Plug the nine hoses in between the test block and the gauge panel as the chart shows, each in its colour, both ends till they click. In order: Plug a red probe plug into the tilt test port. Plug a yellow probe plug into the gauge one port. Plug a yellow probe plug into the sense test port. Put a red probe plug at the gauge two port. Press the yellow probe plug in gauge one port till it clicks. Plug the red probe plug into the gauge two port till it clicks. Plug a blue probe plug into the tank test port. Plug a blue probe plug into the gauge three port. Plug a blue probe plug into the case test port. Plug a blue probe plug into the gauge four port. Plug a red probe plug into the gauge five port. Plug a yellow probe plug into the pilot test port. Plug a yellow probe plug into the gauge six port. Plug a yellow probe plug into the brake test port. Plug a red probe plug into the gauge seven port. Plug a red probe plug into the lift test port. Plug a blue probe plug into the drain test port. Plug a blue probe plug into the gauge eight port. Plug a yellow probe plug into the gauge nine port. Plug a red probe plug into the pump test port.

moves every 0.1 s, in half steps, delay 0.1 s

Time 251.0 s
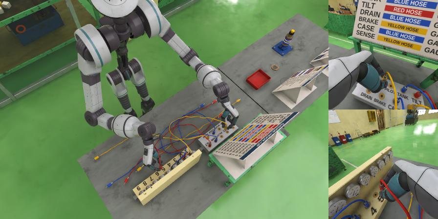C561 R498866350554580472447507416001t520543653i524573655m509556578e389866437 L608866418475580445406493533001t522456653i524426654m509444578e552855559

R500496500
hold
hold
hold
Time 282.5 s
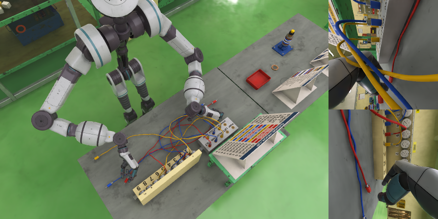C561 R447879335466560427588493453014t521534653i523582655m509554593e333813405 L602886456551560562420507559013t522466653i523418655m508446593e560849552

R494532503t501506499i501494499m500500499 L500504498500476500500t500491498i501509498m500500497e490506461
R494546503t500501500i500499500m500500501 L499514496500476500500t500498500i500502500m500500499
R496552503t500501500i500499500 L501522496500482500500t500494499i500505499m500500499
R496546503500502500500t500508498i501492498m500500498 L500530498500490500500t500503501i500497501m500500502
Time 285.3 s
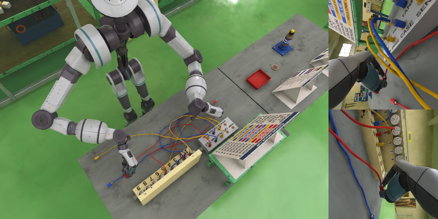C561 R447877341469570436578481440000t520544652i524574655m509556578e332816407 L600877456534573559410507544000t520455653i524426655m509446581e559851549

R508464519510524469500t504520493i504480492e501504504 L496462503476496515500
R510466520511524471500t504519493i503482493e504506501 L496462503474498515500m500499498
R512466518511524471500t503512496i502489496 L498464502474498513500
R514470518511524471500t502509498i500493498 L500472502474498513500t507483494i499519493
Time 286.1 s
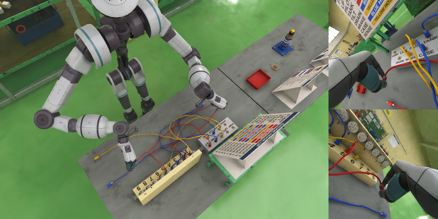C561 R452864349486589457541466416001t521544652i524575655m509556578e333819409 L599864455517595528408505538000t519456653i524426655m509444578e556853557

R517482515510524469500t501510497 L505482495474498513500t504487496e489508516
R516484511510524469500 L507484493474498513500
R518490509511524471500t502511497i502489497 L509488492474498513500t500488496
R520490506511524471500t502510497i502490497e525536513 L508490490474498513500
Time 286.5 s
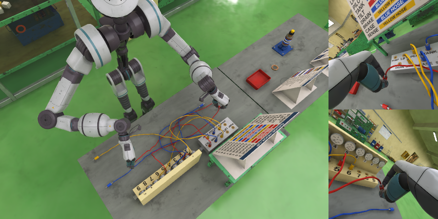C561 R456860352499594465519466408001t521544652i524574655m509556578e336826412 L600860453507599510407503536001t523456653i524426656m509444578e554854560

R519494504510524469500e525536515 L510494488474498513500
R520494500508524470500e526538517 L511496486472498514500
R520498500509524472500e529542521 L513498485472498514500
R522498498510524469500e531542523 L515498485472498514500
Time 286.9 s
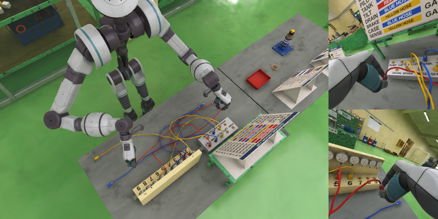C561 R461858352514595471497471404001t521544652i524574655m509556578e340833415 L602858449498600492406501534001t522456653i524426656m509444578e550857561

R521502494510524469500 L517502482474498513500
R520506490510524469500 L519508480474498513500t501487496i502513496
R524508485508524470500 L522506475474496513500t500488496i501512496
R525510483510524469500 L522508475472496514500t501487496i502513496
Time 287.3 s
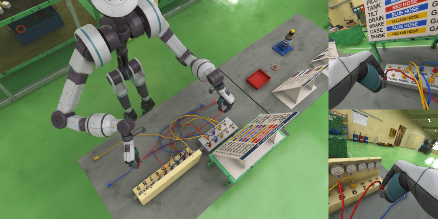C561 R466858351530592474475482405001t521544652i524574655m509556578e347842420 L605858444488596474406498533000t522456653i524426656m509444578e545860561

R524512479511524471500 L525512473472498514500t501484495i502516495
R524512475510524469500e541536523 L527516472472498512500t501487496i502513496
R525514471508524470500 L529516470472498512500t501488496i502512496
R524518465509524472500 L530518468474496513500t501485496i502514496
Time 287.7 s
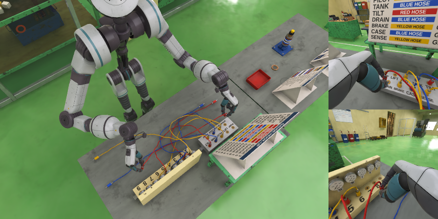C561 R471860347545586475457496410001t521544652i524574655m509556578e355850425 L610860438480588456406495532000t521456653i524426655m509444578e541863559

R527522458506518478500 L535522459480498510500t502483494i503517494
R529522452503512485500t502512497i501490497 L538524454487498505500t502480493i503519493
R526520456e532506488 L535522459t503478492i504522492
R520514468t502514495i501487496 L525514469t503476491i504523491
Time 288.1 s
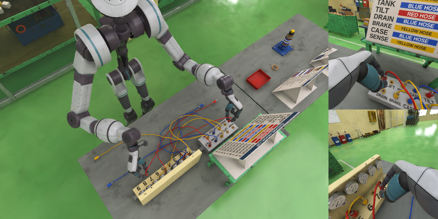C561 R477864338554580473448507415001t521544652i524574655m509556578e365856428 L617864429476580445406493532000t521456653i524426655m509444578e539864553

R509506482500500500500t502517494i502485495 L513508485500500500500t503475491i504524491
Rt502510497i502491498 L503500495
Lt503481494i503518494
R498502502 Lt502488496i502511496
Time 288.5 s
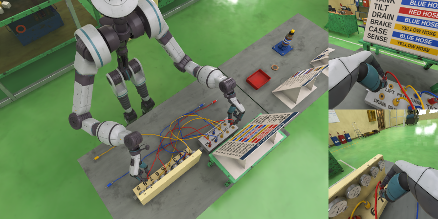C561 R479865334554580473447507415000t521544652i524575655m509556578e368856426 L619865426475580445406493532000t520455653i524426655m509444578e541863549

Ri501490497 Li502511497
hold
R504502497 L497502496
R518504490498498502500 L490504482499504496500
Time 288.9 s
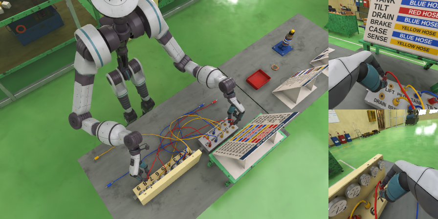C561 R479865335554580473447507415001t521544652i524574655m509556578e368856426 L619865426476580445406493532000t520455653i524425656m509444578e541863549

R537510483497494505500 L481508463497510493500
R543520481497492505500 L477516456496512491500
R538528485497494505500 L480524461498510492500
R520530490t502513496i501488496 L488526478499506496500
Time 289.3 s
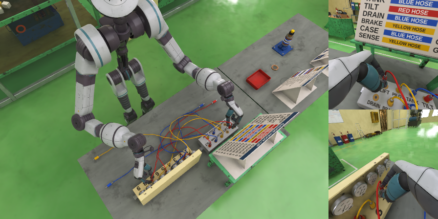C561 R486868331552581474451504413001t521544652i524574655m509556578e373856424 L615868419476580446408498538000t520455653i524425656m509444578e540863547

R507524497t502511497i501490497e502500502 L495522493
R500514502i501491497 L498514502
R498504502
hold
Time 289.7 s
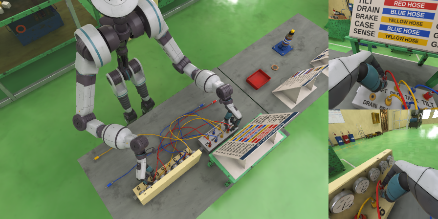C561 R488872331552581473451503413001t521544653i524574655m509556578e375856424 L614871418476580446408500540000t520455653i524425656m509444578e539864547

hold
hold
R500502500500498500500 L500504500500502498500
R500504500 L500506500499504496500
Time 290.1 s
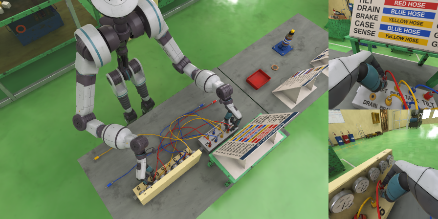C561 R488872331552581473451503413000t521544653i524575655m509556578e374856424 L615872418476580446408500540000t520455653i524425656m509444578e538864547

R500508500 L500508500
R500508500 L500508498
R500510500 L500510498
R500510500 L500512500
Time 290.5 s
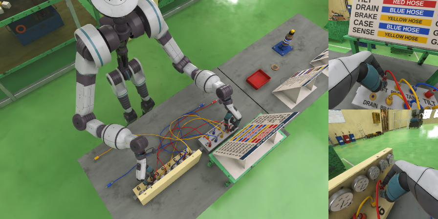C561 R488874331552581474452503412000t521544653i524575655m509556578e374856424 L615873418476581446409501541000t520455653i524425656m509444578e539864548

R500508500
hold
hold
hold
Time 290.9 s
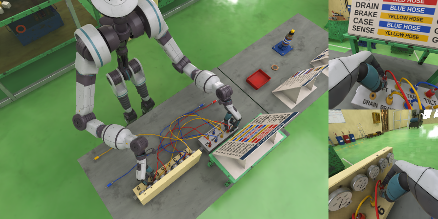C561 R488875331552581474452503412000t521544652i524575655m509556578e374857425 L615875418476581446409501541000t520455653i524425656m509444578e538864548

R500506500t502511496i502489497 L500506500t503487496i502514496
R500510500t502512496i502488497 L500510500t503486495i502515495
R500514502t502513496 L498512500
R500514502t501510497i501490497 L498512500t501489497i501511497
Rt500503499i500496499 L500510500502500500500t500496499i500503499
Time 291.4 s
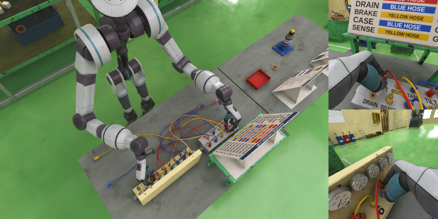C561 R487876331552581473452502413000t521545652i524575655m509556578e374857425 L615875418476581446409501541000t521455653i524426655m509444578e538864548

R502502500t500499500i500500499 L500506498t500500501i500499500
R502498500i500501500 L500498498t500501500i500499500
R502492500t500499500i500501500 L500492498500498502500i500499500
R503476495501504496500t500499500i500501500 L501476496500490508500t500501499i500499500
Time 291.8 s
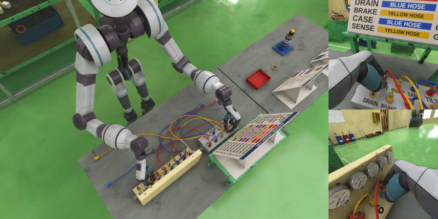C561 R487877331552581474452503413002t521543652i524576655m509556578e374857426 L614877418477581446409501541002t520457653i524424656m509444578e537864548

R503462493502510491500t501500500i500497499m500499515 L501464494501482514500t501497500i500505499m500501515
R503470495503508493500t501506499i501492498m500499512e513498493 L501472494502486512500t502491498i501510497m500501513
Rt502511497i502487496m500500506 Lt502485496i502516495m500500507
R500504500t502515495i503485495m500500496 L502504500t503481493i504519493m500500496
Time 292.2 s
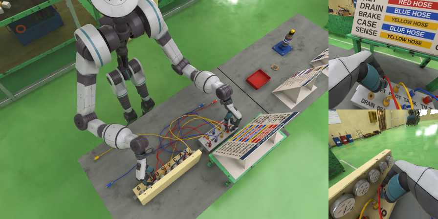C561 R488871330554579472448506415000t521543652i524574654m509554589e376857425 L614871417476579444406495533000t521455653i524428655m509446589e537864543

Rt501511496i502489496m500500496 L502504500t502488496i502512496m500500496
R500502500t501509497i501492497m500500496 Lt502489497i502511497m500500496
R500506498m500500496 L500506500m500500496
R500518498 L500518500t502486495i502514495
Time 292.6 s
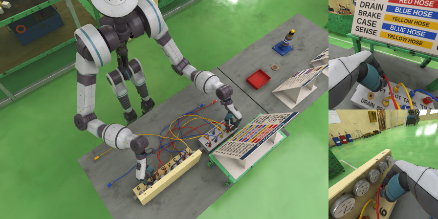C561 R488871330554580473448506415000t522547652i525571653m509555585e376857425 L614871417475580445406494533000t521453652i525430654m509446586e537864543

R500530500t501510497i501490497m500500496 L500532500t502482494i502518493m500500496
R500542502t501513496i502487496 L500544500t502479492i503520491m500500497
R502548500t501516494i503485494m500501497 L500548500t502476491i504522491m500499497
R504540497t500519493i503483493 L500548500502498502500t502473489i504524489
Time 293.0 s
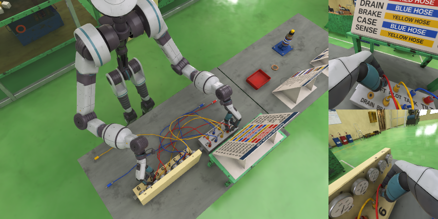C561 R488874330555579472448506415000t524546652i525570653m509555580e376858426 L614873417476579444406495533000t523453652i525431654m509445581e536864543

R506536497t499518494i502484494 L502540498i502525489m500499499
R506516497t498512496i501491497m500500503e501502494 L505508495t497485494i496518492m500500503
R504498499t497499500i499503501m500500507e498498490 L508490500t496503500i496502498m500501508
R487484509t496490501i497512502m500497510e485496495 L514480522t498515502i497489501m500500510
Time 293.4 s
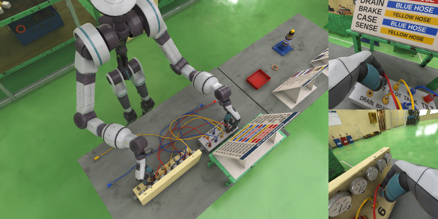C561 R487874330555578472448505415000t525545652i525569653m509555579e376858427 L613875417476579443406495533000t523449651i527431654m509444580e535865543

R473474517t496488501i497514502m500499511e472492503 L519470537502500500500t498517502i497486501
R475472517t496488501i497513501m500498505e476492503 L517470535t498516501i497486501m500500507
Rt499495500i499504500m500500503e492492500 Lt500506500i498494500
R496502501t500499500m500501502 Li499499500m500500502
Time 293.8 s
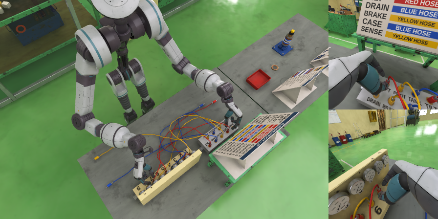C561 R484870333554579472448506415013t521535653i523582655m509553591e371857426 L617870422476580444406495533014t521466653i524418655m509445590e538865547

Ri500498500 L499506496t500498500i499502500m500500501
Rt500501500
Lt500499500i500501500
L499504504
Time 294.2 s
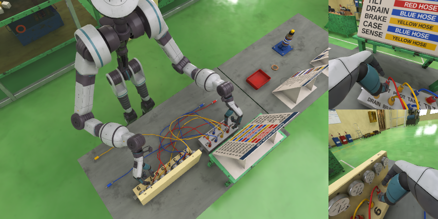C561 R484870332554580473448506415014t521533653i523582655m509554593e371857426 L616870421476580445406494533015t521466653i523418655m509445593e538864547

R497504505 L499506504
R497508505 L499510504
hold
hold
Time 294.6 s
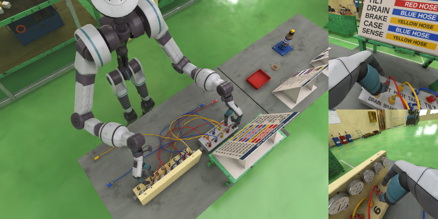C561 R483870333554580472448506415014t521534653i523582655m509554593e371857427 L616871422476580445406494533014t521466653i523418655m509445593e537865547

hold
hold
R479472516500496508500 L484472523507502495500
R459442530499492516500e459472477 L468442543512504489500
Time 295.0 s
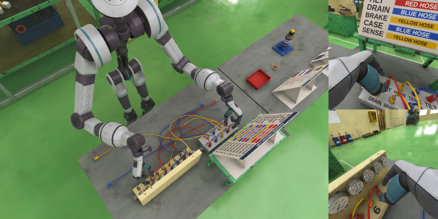C561 R483870333554580473448506415014t521534653i523582655m509554593e371857427 L616871423476580445406494533014t521466653i523418655m509445593e537865548

R451430530497486527500 L461430550519508482500
R456450525498482533500 L460450544525510481500
R460464514497480537500 L463464540528512478500
R458470506497478537500 L466470535528512478500
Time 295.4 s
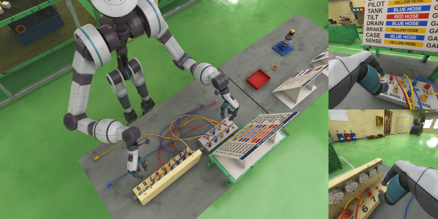C561 R473858339541588475457494410014t521534653i523582655m509554593e363851421 L609859433484589457407501537014t521466653i523418655m509445593e540863554

R456474502497478537500 L464474537528512478500e535478534
R454476503499480537500 L461476538528510478500e535476532
R451482501499480537500 L459480541528510478500e530478529
R453484499497480537500 L461484538529512480500
